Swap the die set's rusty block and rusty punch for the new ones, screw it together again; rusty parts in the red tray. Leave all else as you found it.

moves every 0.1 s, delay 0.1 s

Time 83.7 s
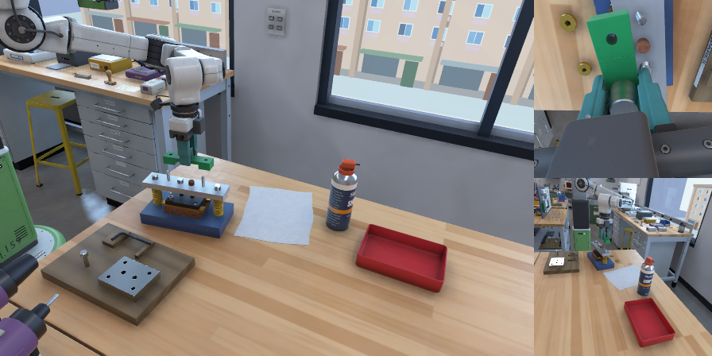C532 R452628476500600500476500403032e418575551

R507531558e466510531
R505531558e466510527
R503532557e466510524
R502533555e468510520
R500535555e469511517
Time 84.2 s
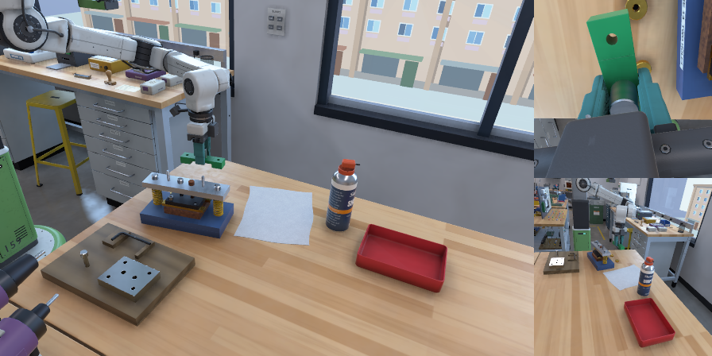C532 R456645506500600500476500403032e401581567

R499534553e472511513
R498530545e477509509
R498523534e483507506
R498512519e491504503
Re496501502
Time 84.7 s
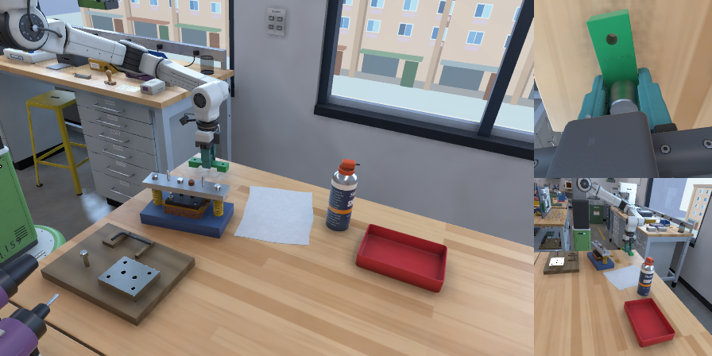C532 R456662531500600500476500403032e388586573

R500497500
hold
hold
R500505500
R500514500500501500517
R500512499
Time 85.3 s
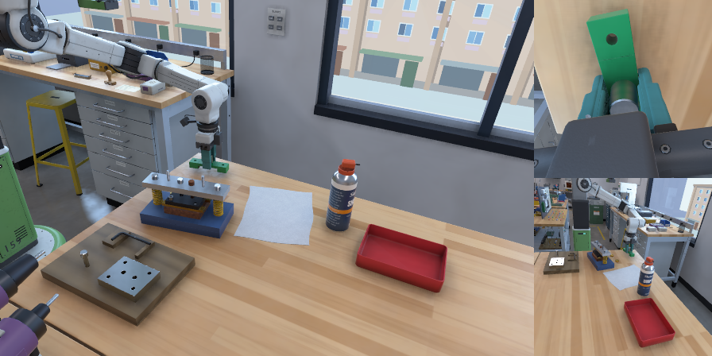C532 R456665533500600500476500403032e387587573

hold
hold
hold
hold
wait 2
R500488500
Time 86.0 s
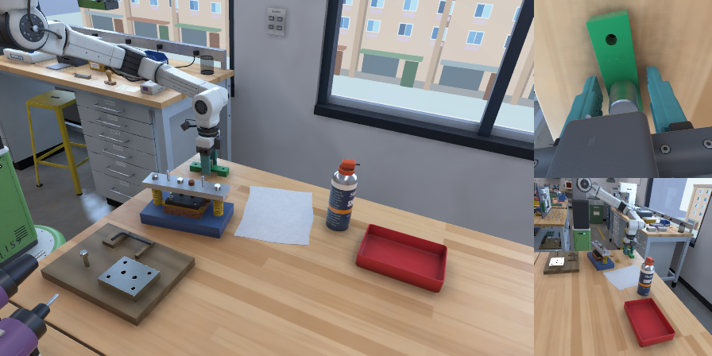C532 R456668532500600500475500403049e387589572

R500477500
R500471497e501484507
R500471491500500500524e505483505
R501471476
R502472461
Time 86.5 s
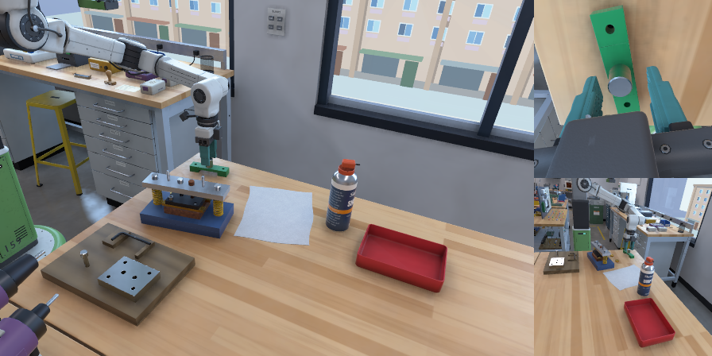C532 R456657531500600500475500403049e388583575

R501473449
R500474444
R498474441e534492479
R497474441e535491476
R495473441e535490473
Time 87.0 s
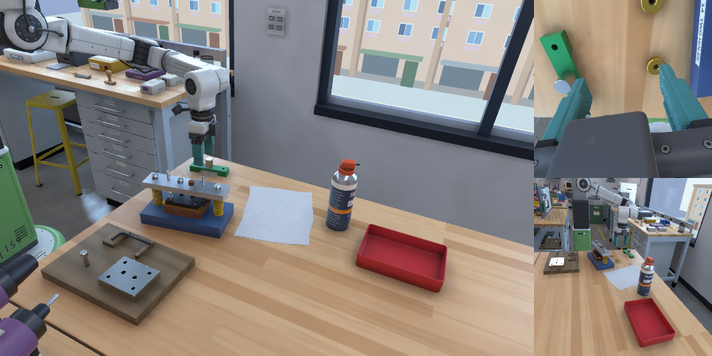C532 R456643505500600500476500403073e402579567

R494476442500499500500
R492487441
R491500443
R491508455
R493509470e512505480
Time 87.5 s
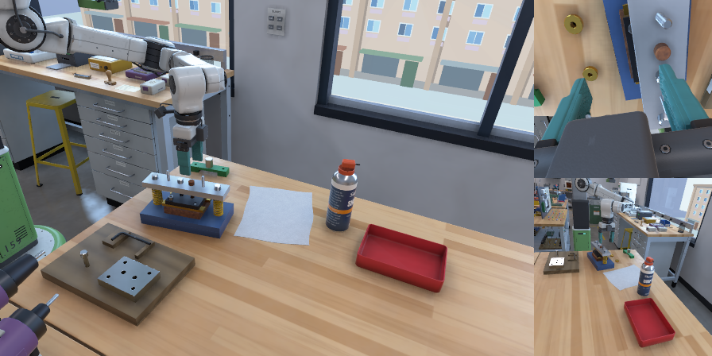C532 R452635475500600500476500403073e418578550

R496506485
hold
hold
hold
hold
R500507500
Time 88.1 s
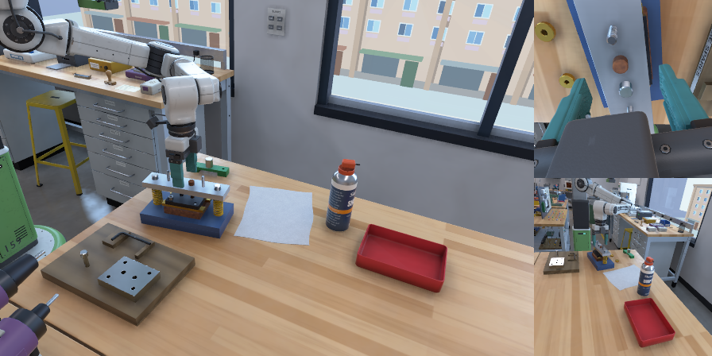C532 R450637467500600500476500403073e421580544

R500515500
R500518500
R500515500
R500509500
R500503500
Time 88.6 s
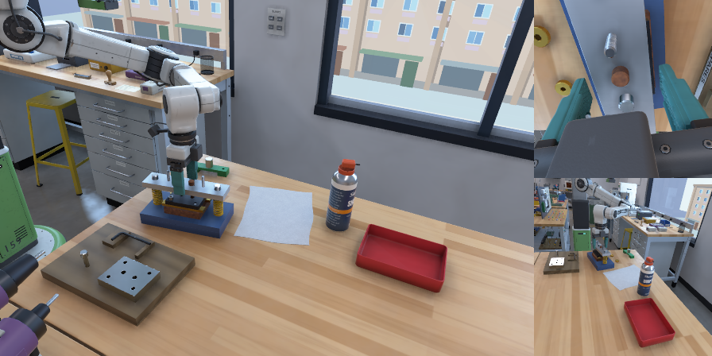C532 R450644466500600500476500403073e420583543

hold
R500500500500500500473
hold
hold
hold
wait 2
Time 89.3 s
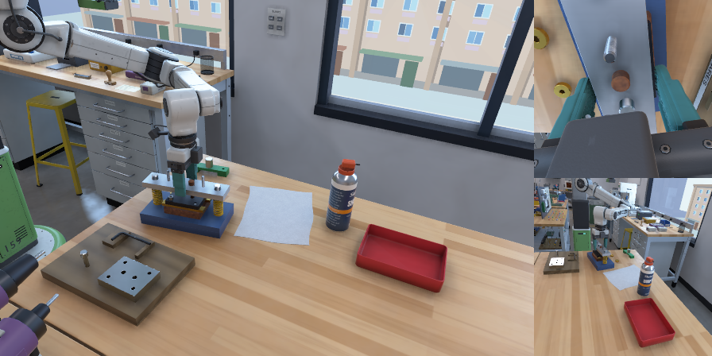C532 R450645467500600500476500403059e420584543

hold
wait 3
R500489500
R500478500
R500470502
R501471507e502483508
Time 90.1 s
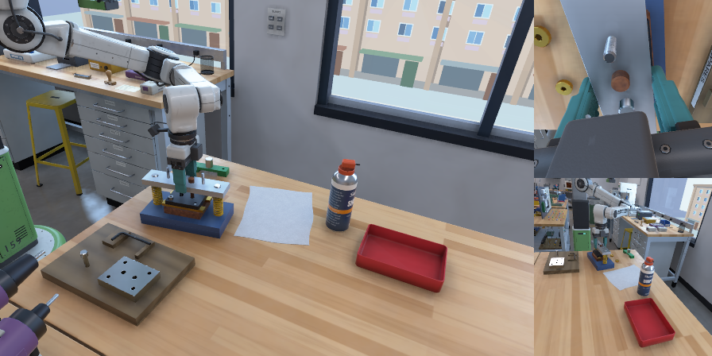C532 R450641467500600500476500403056e421582543

R504479524e493486519
R507492539e483493528
R508510547e475502531
R508525548e472508529
R507533548e471512525
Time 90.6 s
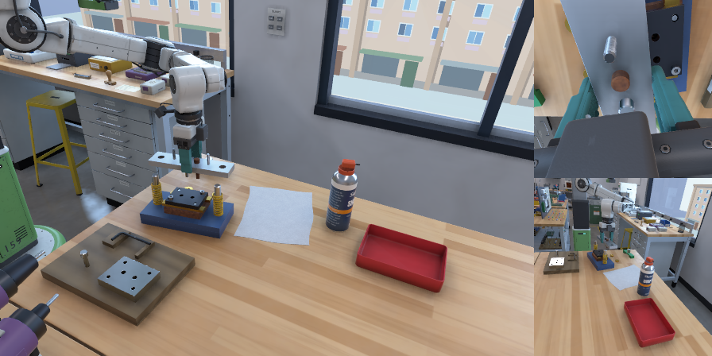C532 R453635480500600500476500403056e415578554

R508535548500500500500e472513521
R508534547e474511518
R507532544e478510514
R505525534e484507510
R504516523e490505506
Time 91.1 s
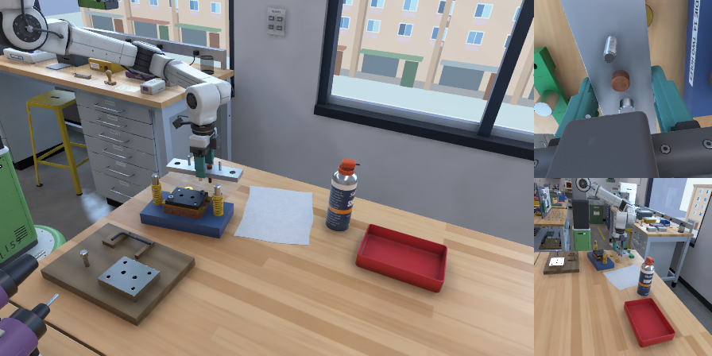C532 R458654505500600500476500403056e402585564

R502506511e495502503
R500500504e498500501
Re500499500
hold
hold
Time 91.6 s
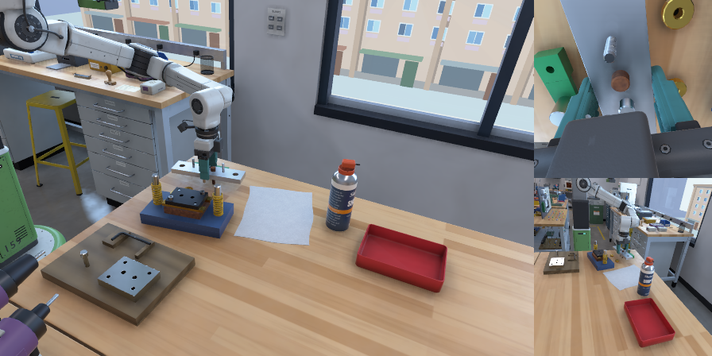C532 R459659511500600500476500403056e399586566

R500504499
R500511499
R500516500
R500516501
R499515500
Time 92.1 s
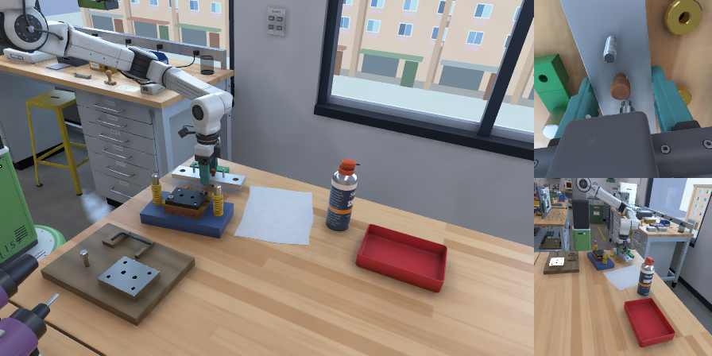C532 R459665511500600500476500403056e398589565

R499514500500500500517
R500508500e502501498
hold
hold
hold
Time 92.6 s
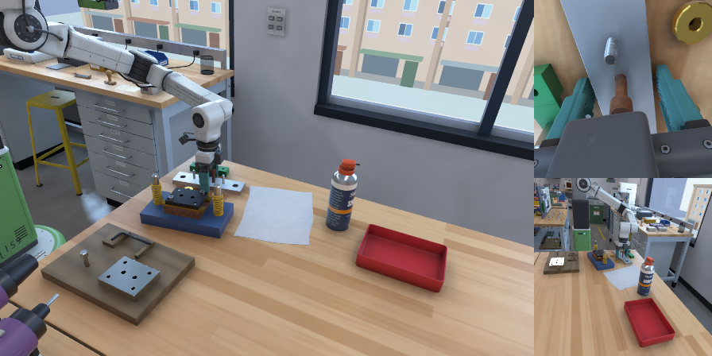C532 R459670511500600500476500403067e398591563

hold
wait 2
R499488500
R499476500
R500468500
R500468499500502500460
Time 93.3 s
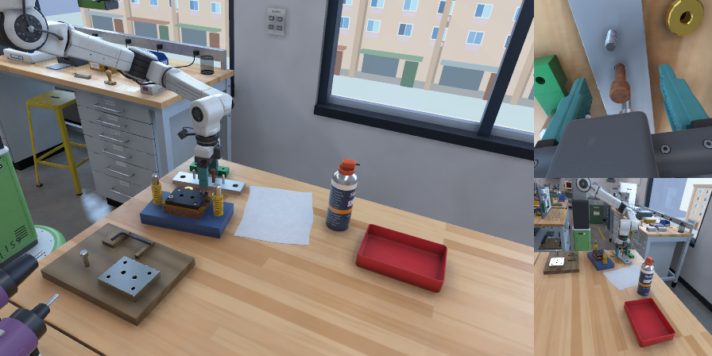C532 R459664511500600500476500403073e398589565

R498470494500510500460
R495473488500522500460e510480502
R492479478500538500500e514480498
R489485470500551500460e517482494
R488489465500557500465e519485490
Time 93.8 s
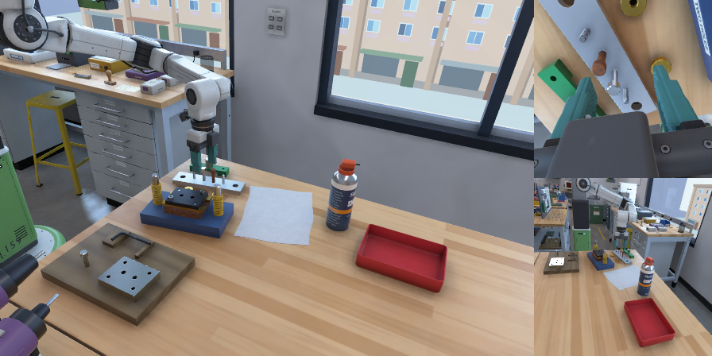C532 R456650504500600500439500420057e402580566

R488490466500558500500e520485488
R488491466500559500500e520486487
R487492466500559500500e521485485
R487493466500559500500
R488493465499559500500
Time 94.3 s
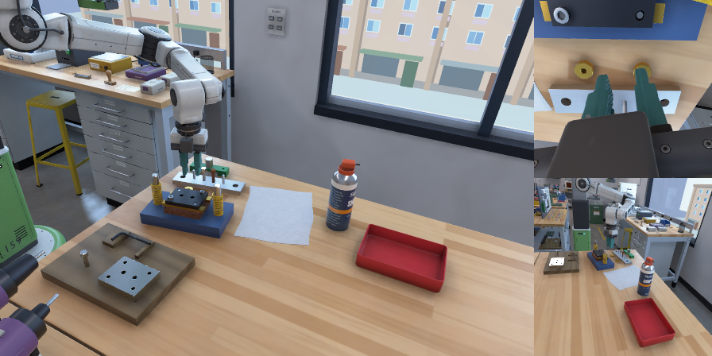C532 R449645487500600501401500514026e412572560

R488495466500559500500
R487497466500559500500e521489477
R487499466500559500500e521488475
R488499468499556500500e518492475
R491499474500545500500e514495479
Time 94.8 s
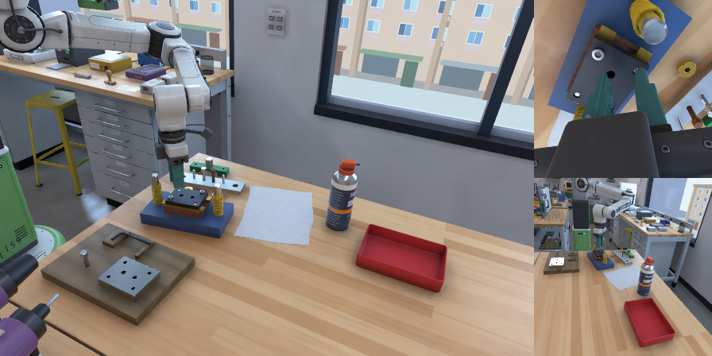C532 R443644469500600500464500593026e423566548

R494499482500531500500e510495485
R497500491500516500500
hold
hold
hold
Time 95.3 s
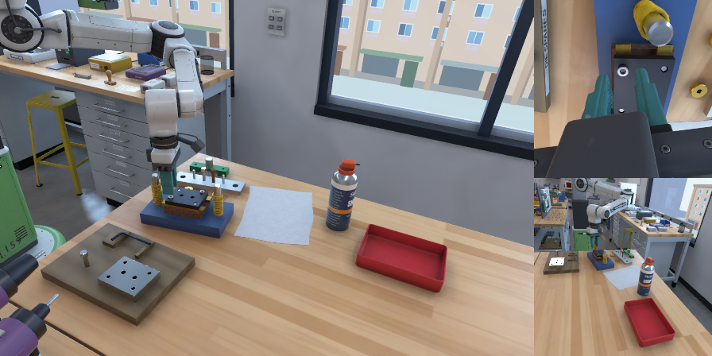C532 R440644463501600500503500600026e427564541

R500503500499514500500
R499508500499530500500
R499513500500544500500
R500515499500551500500
R500513500500545500500e504496493
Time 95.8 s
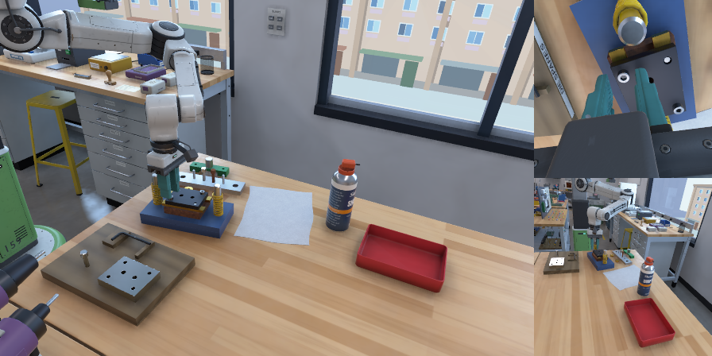C532 R440647462500600500539500592026e427565541

R500509500500533500474
R500504500500518500500
hold
hold
hold
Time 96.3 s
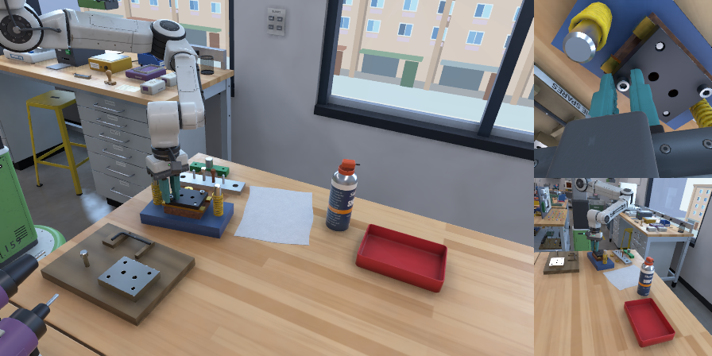C532 R440651462500600500579500562018e428564539

hold
hold
hold
R500499500500475500500
R500499500500450500500
R500499500500439500500
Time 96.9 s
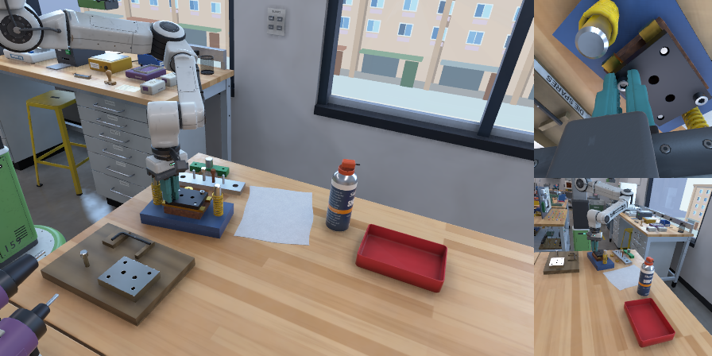C532 R440651462500600500562500578011e428565539

R500499500500438500500e496512502
R500499500500438500500
R500499500500438500500
R500499500500438500500
R500499499500438500500e494516501
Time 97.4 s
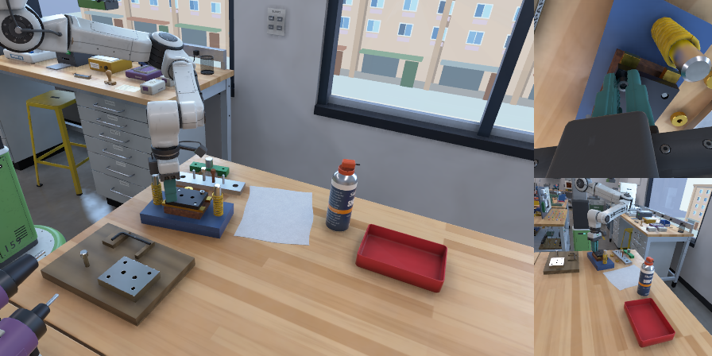C532 R440651463500600500457500590011e425573541

R500499499500438501500
R500499499500438501500
R500499499500438500500e493519500
R500499499500438500500
R500499499500438500500
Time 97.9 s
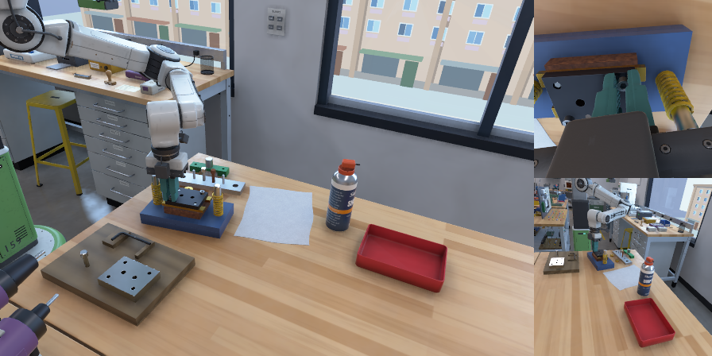C532 R440651463500600500400500501011e421582542

R500499499500437500500e490521499
R500499499500437500500
R500499499500438500500
R501499499500438500500e488523496
R501499499499438500500
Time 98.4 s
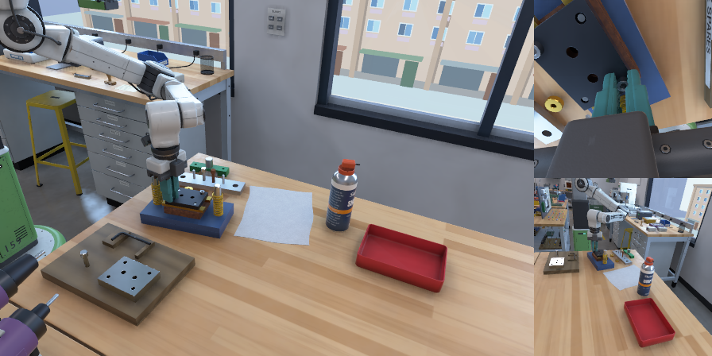C532 R440651463500600500456500410011e416594541

R501499499499438500500
R501499499500438500500e486525492
R501499500500438500500
R501499500500438500500e485525489
R501499500500438500500
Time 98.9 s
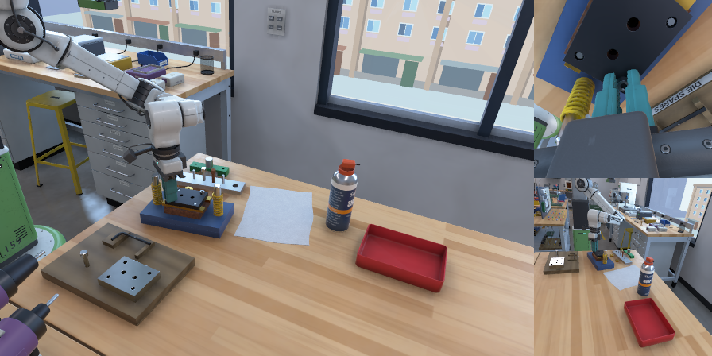C532 R440651462500600500561500421011e408607537

R500499500500442500510e485523486
R500499500500462500507
R500499500500485500500
hold
hold
